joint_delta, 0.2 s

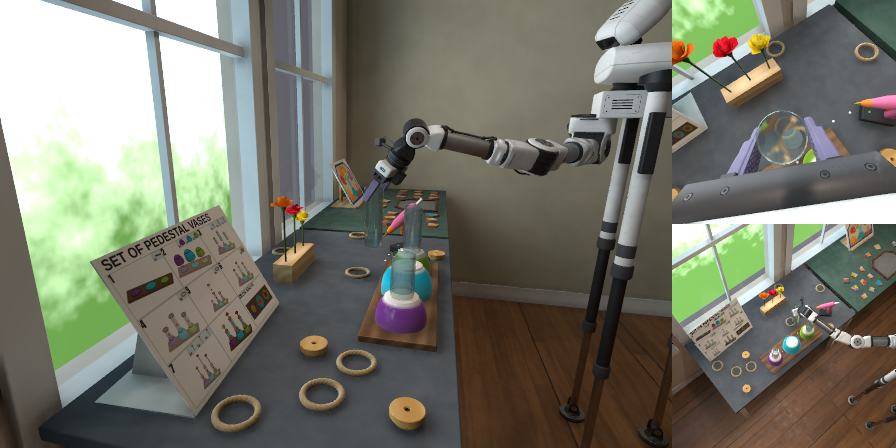R joints -70 86 68 45 -92 -74 -143, 824 496 1036, 57 -9 -81, -16 -99 0, 55. Torso joints 681. Base. Camera 411 1588 1255, 43 -87 -26, -90 -44 0

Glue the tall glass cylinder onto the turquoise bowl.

R415504486554525492440490 B500500500
